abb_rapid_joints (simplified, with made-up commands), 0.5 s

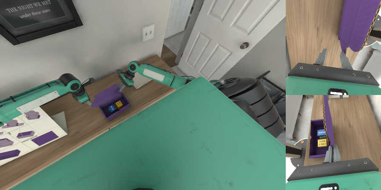R joints 26 33 -40 95 77 -72 -66, 544 -111 119, -2 68 -74, 99 10 7, 3. L joints 76 30 -101 97 74 -74 -17, 555 104 143, 0 0 -100, -100 -4 0, 45. Torso joints 884. Base. Camera 111 -35 767, 41 -26 -87, -53 -85 0
T_ROB_R: MoveAbsJ [26.3,32.8,-39.6,94.9,77.2,-72.0,-66.0], v10, fine, tool0;
T_ROB_R: g_MoveTo 3.2;
T_ROB_L: MoveAbsJ [75.8,29.6,-101.3,96.9,74.4,-73.6,-17.1], v10, fine, tool0;
T_ROB_L: g_MoveTo 44.7;
Set_torso [883.9];
Set_base [0.0,0.0,0.0];

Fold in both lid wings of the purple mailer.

T_ROB_R: MoveAbsJ [26.3,32.7,-39.8,94.7,76.6,-71.8,-65.4], v10, fine, tool0;
T_ROB_R: g_MoveTo 0.4;
T_ROB_L: MoveAbsJ [75.3,25.4,-101.2,97.6,73.6,-74.7,-12.1], v100, fine, tool0;
T_ROB_L: g_MoveTo 45.0;
Set_torso [882.8];
